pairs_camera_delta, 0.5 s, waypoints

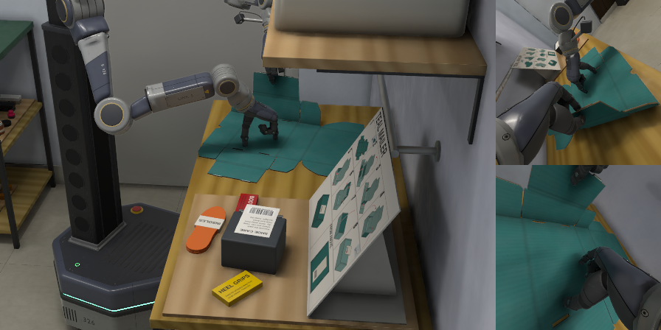R 36 -73 2046, 0 86 51, 90 -22 38, 53, tips 16 0 124, 15 94 125, 6 44 74, -10 41 66, -22 39 59. L 74 -249 2123, 16 88 45, 13 -47 87, 0, tips 15 -36 123, 17 -50 124, 6 -45 62, -10 -42 56, -22 -42 51. Base. Camera 985, 1 -86 -50

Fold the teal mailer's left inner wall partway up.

R: position x=-2 y=+8 z=+5 rotation rx=-0.4 ry=+0.0 rz=+0.3 grip=-15 thumb thumb_x=+0 thumb_y=+7 thumb_z=+0 index index_x=+0 index_y=-4 index_z=+0 middle middle_x=+0 middle_y=+0 middle_z=+0 ring ring_x=+0 ring_y=+0 ring_z=+0 little little_x=+0 little_y=+0 little_z=+0 | L: position x=+14 y=-37 z=+19 rotation rx=-3.2 ry=-1.8 rz=+0.3 grip=+22 thumb thumb_x=+1 thumb_y=+23 thumb_z=+0 index index_x=-1 index_y=-23 index_z=+1 middle middle_x=+0 middle_y=+2 middle_z=+5 ring ring_x=+0 ring_y=+2 ring_z=+5 little little_x=+1 little_y=+2 little_z=+4 | base forward=+0 left=+0 turn_left=+0.0
